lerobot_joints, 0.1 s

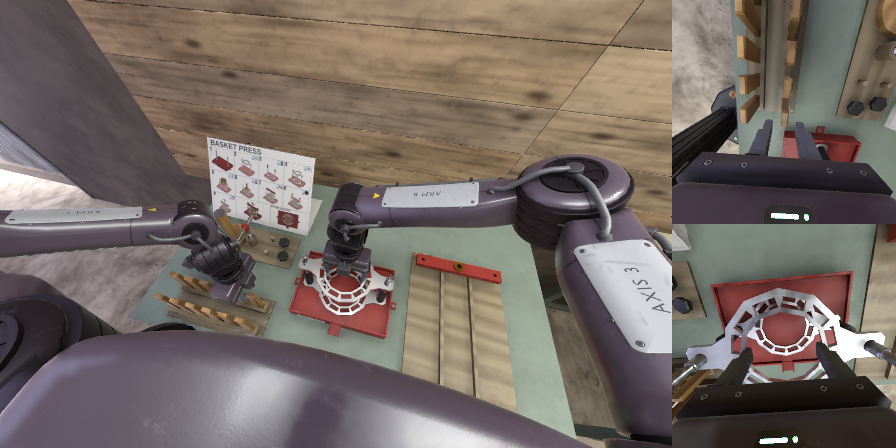R joints 88 -2 -116 86 -64 0 -2, 399 66 165, 0 1 -100, 0 -100 -1, 91. L joints 80 82 -114 128 -62 -22 42, 281 311 160, 0 0 -100, 100 1 0, 32. Torso joints 854. Base. Camera 124 21 790, 56 15 -82, 26 -97 0
{"right_j1.pos": 88.4, "right_j2.pos": -2.5, "right_j3.pos": -115.5, "right_j4.pos": 85.6, "right_j5.pos": -64.0, "right_j6.pos": 0.3, "right_j7.pos": -1.7, "right_grip.pos": 82, "left_j1.pos": 79.6, "left_j2.pos": 81.9, "left_j3.pos": -114.5, "left_j4.pos": 128.2, "left_j5.pos": -62.2, "left_j6.pos": -22.0, "left_j7.pos": 41.5, "left_grip.pos": 29, "t1.pos": 853.8, "forward.pos": 0.0, "left.pos": 0.0, "turn_left.pos": 0.0}

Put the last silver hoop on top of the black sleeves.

{"right_j1.pos": 85.2, "right_j2.pos": -4.3, "right_j3.pos": -118.0, "right_j4.pos": 81.7, "right_j5.pos": -62.1, "right_j6.pos": -1.0, "right_j7.pos": -3.3, "right_grip.pos": 100, "left_j1.pos": 79.7, "left_j2.pos": 82.0, "left_j3.pos": -114.5, "left_j4.pos": 128.2, "left_j5.pos": -62.2, "left_j6.pos": -21.9, "left_j7.pos": 41.4, "left_grip.pos": 29, "t1.pos": 853.5, "forward.pos": 0.1, "left.pos": 0.0, "turn_left.pos": 0.0}
